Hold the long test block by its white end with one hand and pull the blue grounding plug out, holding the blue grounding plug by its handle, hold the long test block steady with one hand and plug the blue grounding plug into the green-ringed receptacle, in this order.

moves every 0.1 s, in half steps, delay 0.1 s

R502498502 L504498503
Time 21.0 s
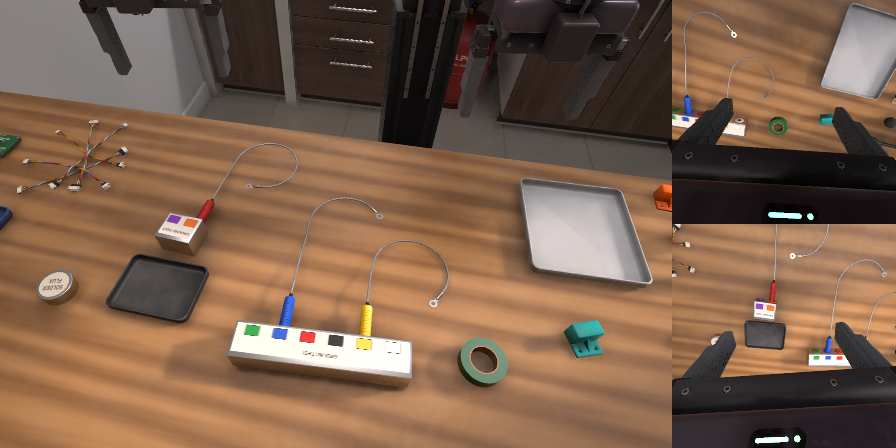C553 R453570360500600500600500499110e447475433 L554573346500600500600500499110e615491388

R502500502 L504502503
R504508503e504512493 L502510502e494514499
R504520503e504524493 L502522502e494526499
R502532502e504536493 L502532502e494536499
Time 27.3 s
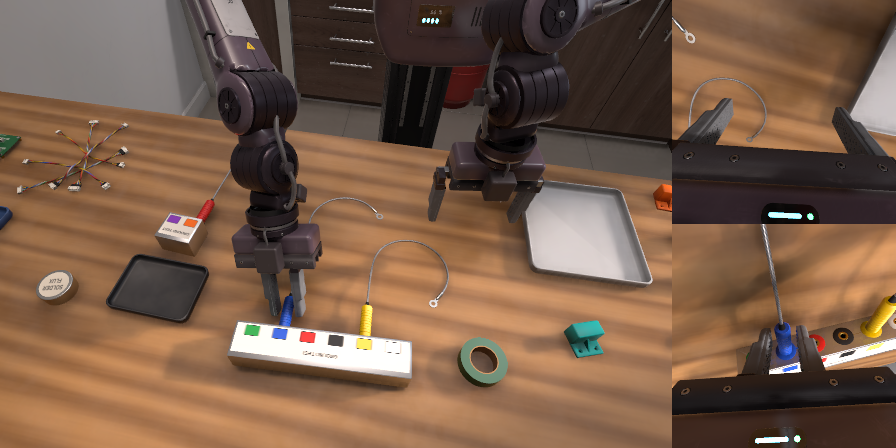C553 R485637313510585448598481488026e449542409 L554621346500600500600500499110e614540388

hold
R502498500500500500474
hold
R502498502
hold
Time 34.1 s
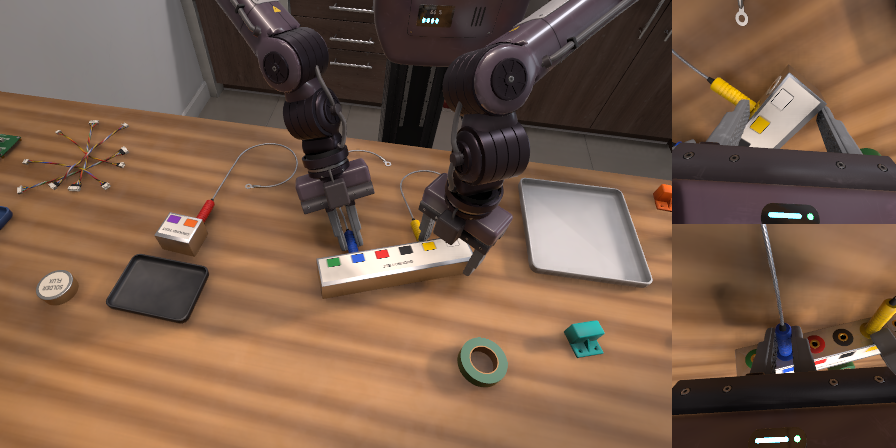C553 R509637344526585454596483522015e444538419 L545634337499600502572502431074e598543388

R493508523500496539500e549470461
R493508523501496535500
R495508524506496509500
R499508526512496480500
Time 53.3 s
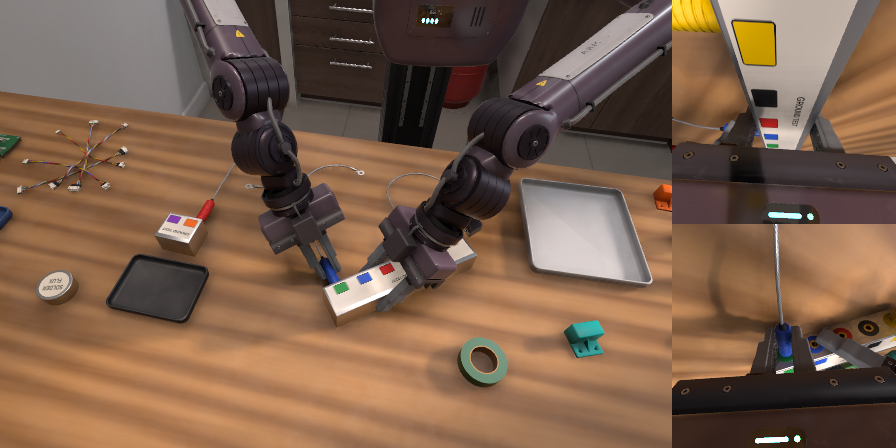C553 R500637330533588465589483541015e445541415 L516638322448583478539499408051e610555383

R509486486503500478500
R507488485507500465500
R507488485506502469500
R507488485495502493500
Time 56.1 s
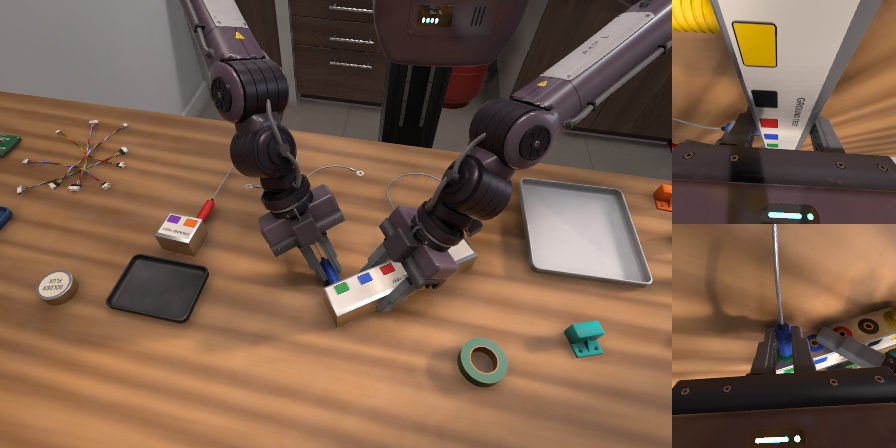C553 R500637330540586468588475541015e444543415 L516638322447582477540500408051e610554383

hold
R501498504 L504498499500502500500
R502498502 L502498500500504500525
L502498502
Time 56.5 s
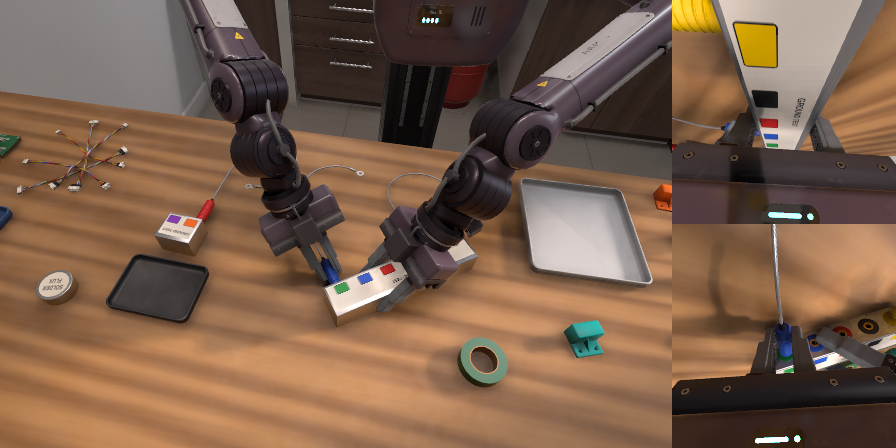C553 R500637330540586468588475541015e444543415 L516638322448582477539500408051e610555383

hold
hold
hold
R500496502
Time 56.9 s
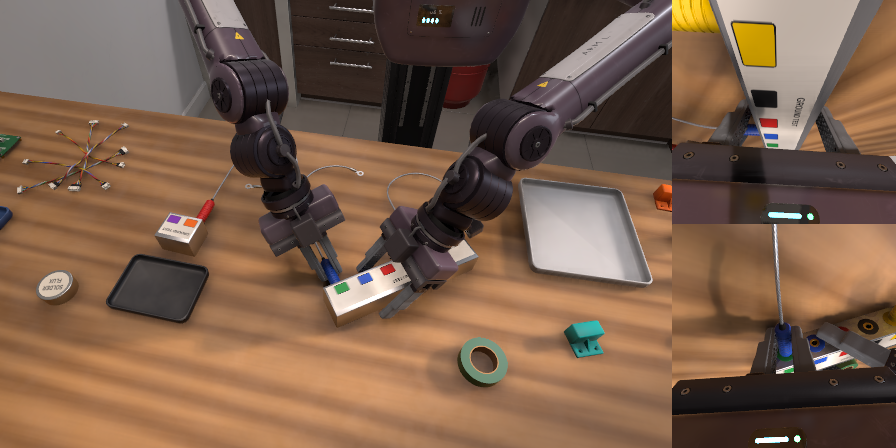C553 R500637330540586468588475541015e444543415 L516638322447582478538499408076e610555383

hold
L505492505
L511482508
L520470510
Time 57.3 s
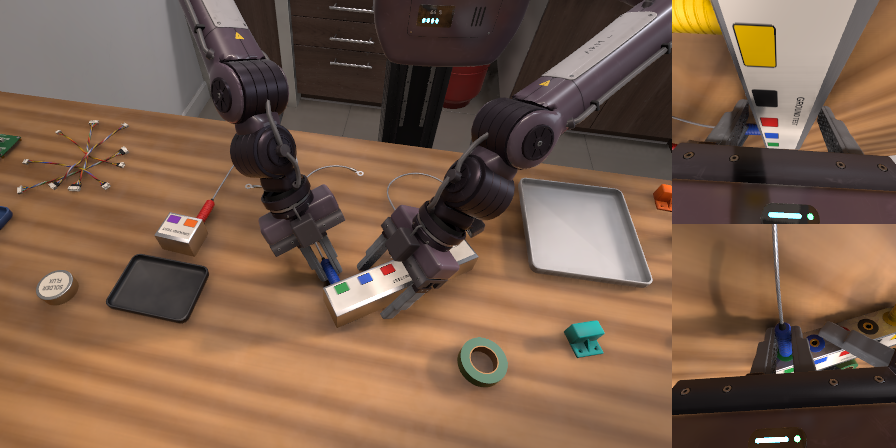C553 R500637330540586468588475541015e444543415 L517636323447582478538499408076e611553383

L532460513
L543450519
L550440525e551458519
L557436528
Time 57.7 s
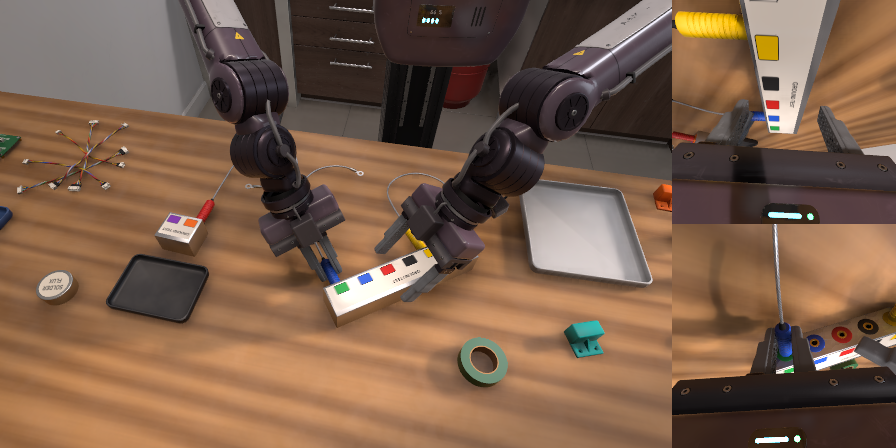C553 R500637330540586468588475541015e444543415 L526625326447582477538499408076e622546386

L561438529502500500500
L563438529
L561438529
L556444528e548472534
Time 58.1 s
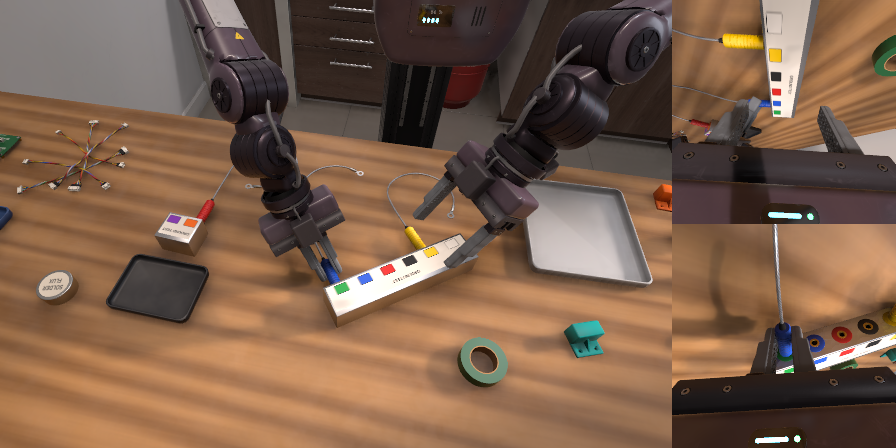C553 R500637330540586468588475541015e444543415 L539612332447582478538500408076e636538393

L546452524e537476530
L533466517
L522478511
L511490506
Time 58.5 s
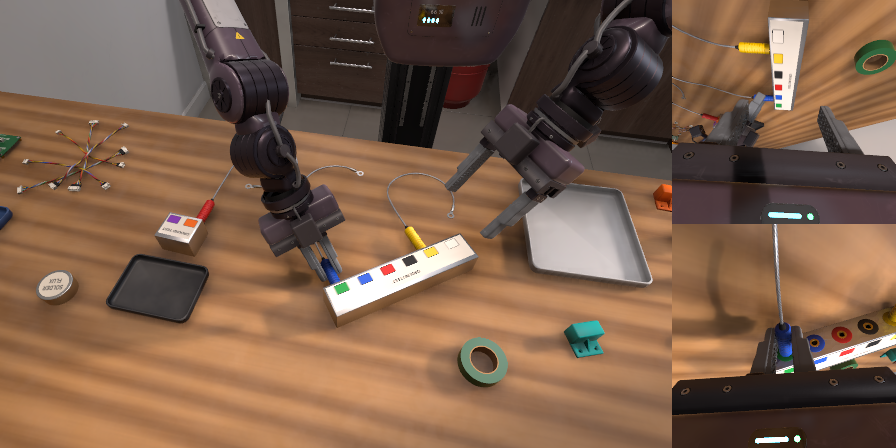C553 R500637330540586468588475541015e444543415 L547604336447582478538500408076e644534399

hold
L502498502
L502498502
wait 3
L500498500
hold
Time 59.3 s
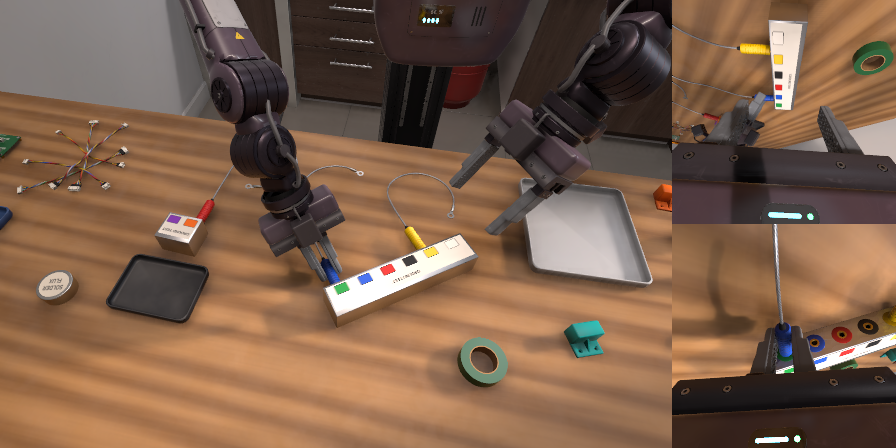C553 R500637330540586468588475541015e444543415 L547604336447582478538500408076e644534399

hold
hold
R494496499500502500500
R489496494500506500500
R478496487500514502500
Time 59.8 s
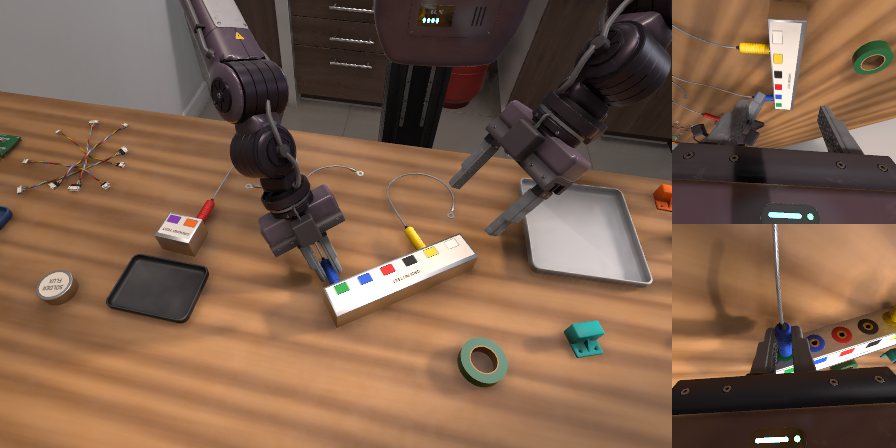C553 R500637329540586468588474541015e444544415 L547604336447582478538500408076e643534399

R469494481500520502500
R459494473500526500500
R454494466498532500500
R447494460498536502500
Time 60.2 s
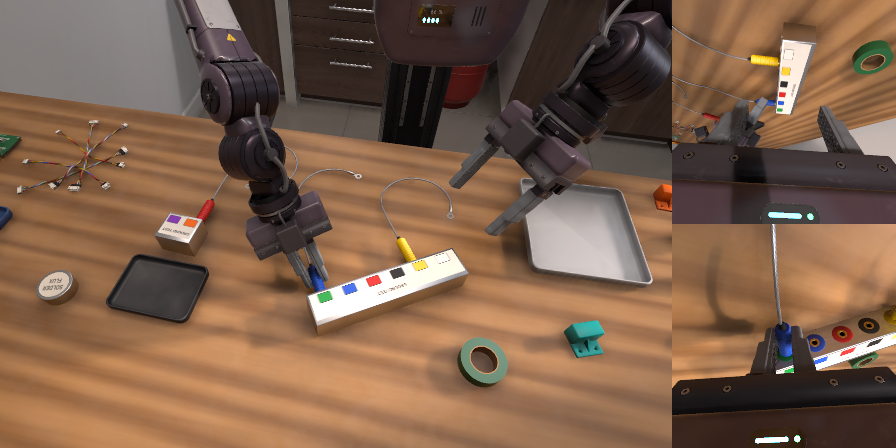C553 R493637324535586463593475528015e443545415 L547604336447582478538500408076e643534399

R445490460498536502500
R450492463498534500500
R458492467498530500500
R467494473498526500500
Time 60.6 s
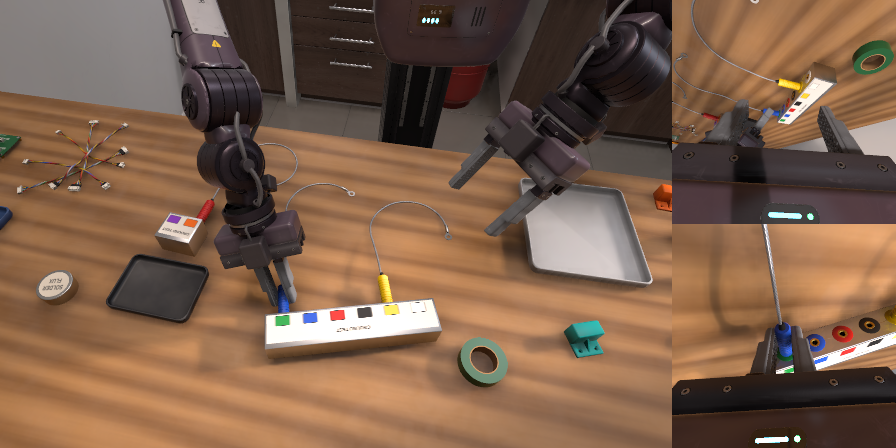C553 R481637316524586456597475503015e444546414 L547604336447582478538500408076e644534399

R476494479498522500500
R484494487498516500500
R488498491498510500515
R495498495
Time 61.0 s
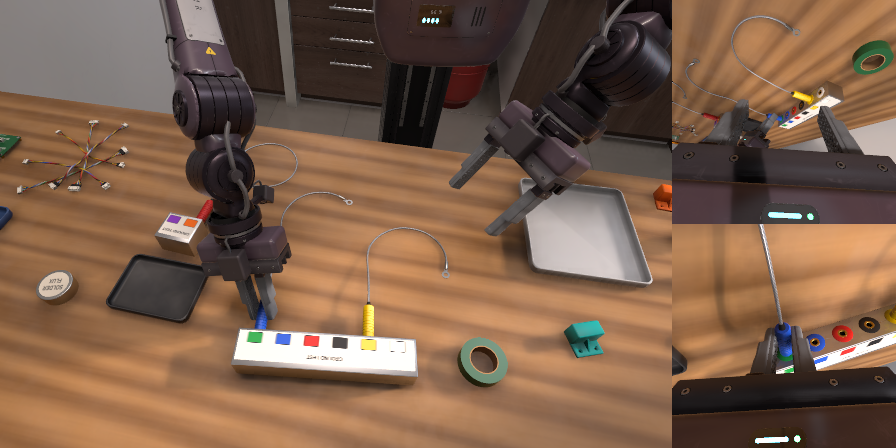C553 R476637311518586453596475490015e445546412 L547604336447582478538500408076e644534399

hold
hold
hold
hold
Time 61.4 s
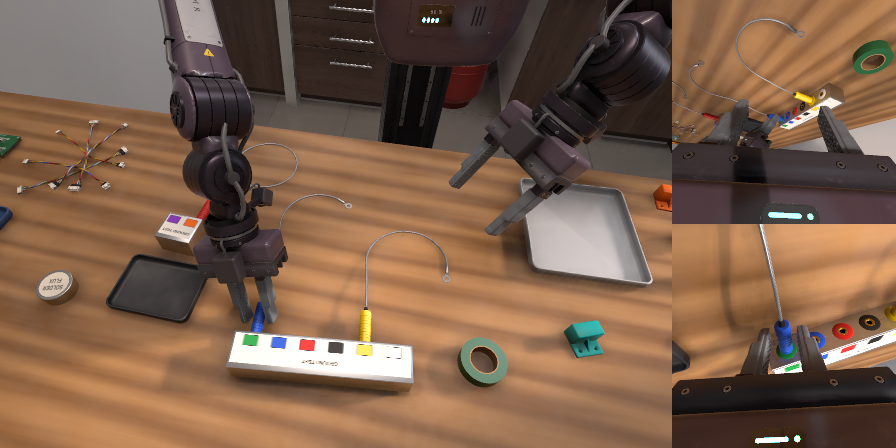C553 R475637310517586452596475489030e445546412 L547604336447582478538500408076e644534399

R501498504
hold
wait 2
R501490506
R500480512500500502507
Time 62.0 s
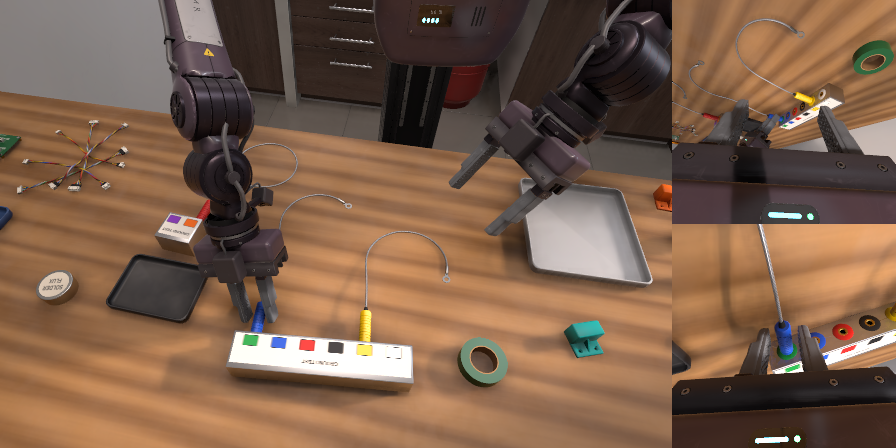C553 R475637311517586452596475489030e445546412 L547604336447582478538500408076e644534399

R496466520
R495452525500500500514
R492434527
R492422529
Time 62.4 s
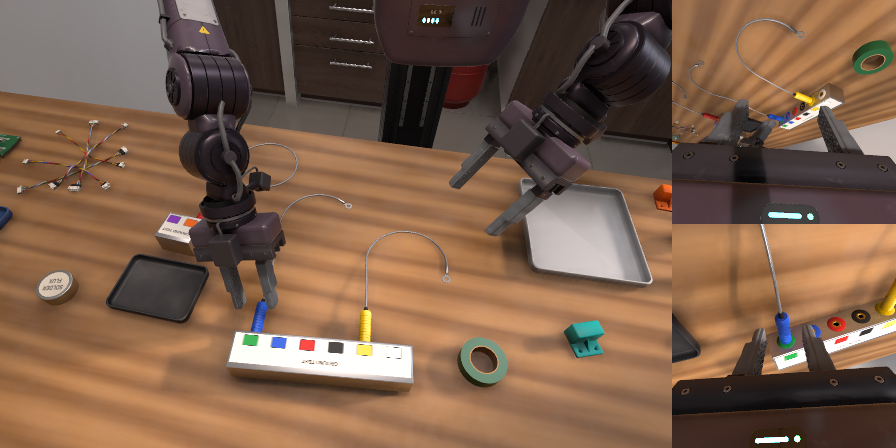C553 R474628315517586452596475489044e442542419 L547604336447582478538500408076e644534399

R492422527
R493432523
R496450518
R500468512
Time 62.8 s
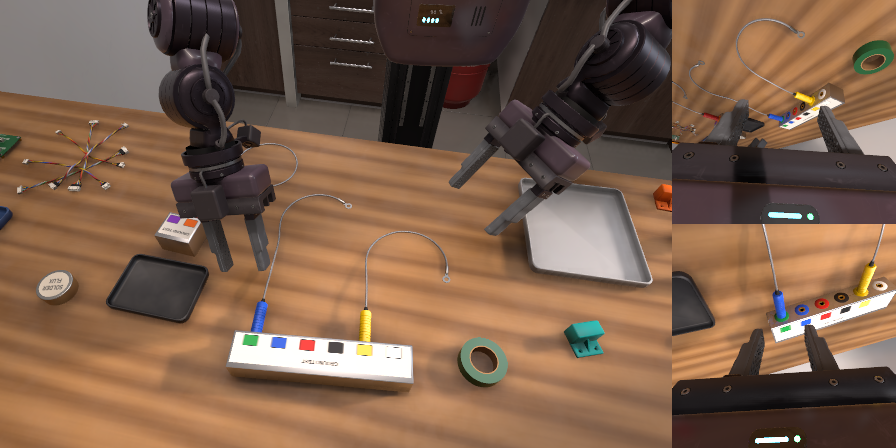C553 R472613320517586452596475489044e439538426 L547604336447582478538500408076e644534399

R501486506
R502494502
hold
hold
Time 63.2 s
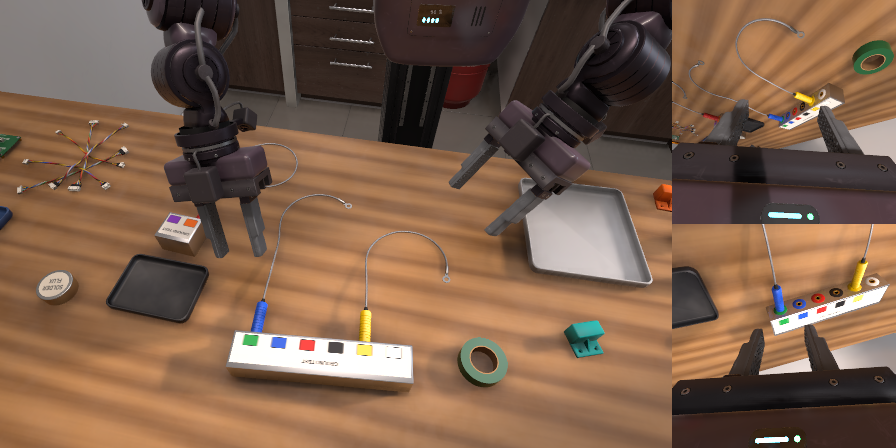C553 R472610321517586452596475489044e439538427 L547604336447582478538500408076e643534399

hold
hold
hold
hold
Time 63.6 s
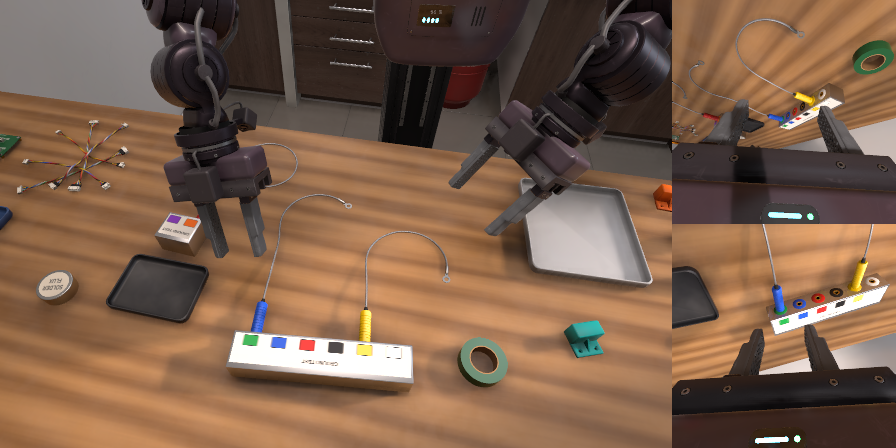C553 R472610321517586452596475489044e439538427 L547604336447582478538500408076e643534399

hold
hold
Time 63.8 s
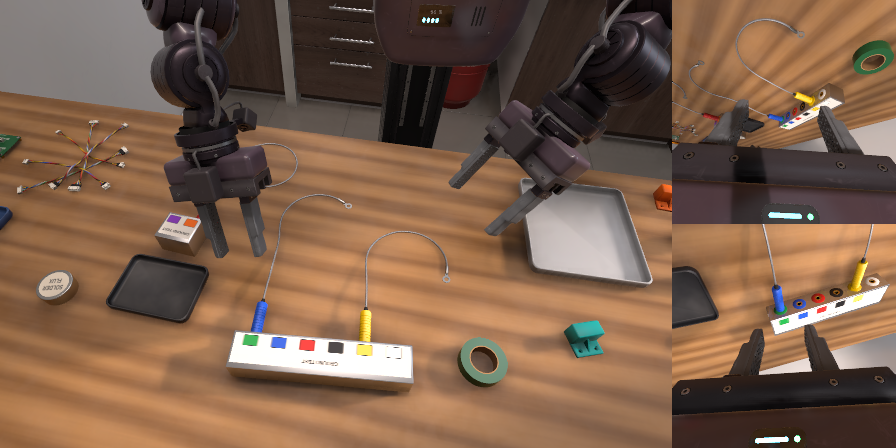C553 R472610321517586452596475489044e439538427 L547604336447582478538500408076e644534399

hold
R502498502
done
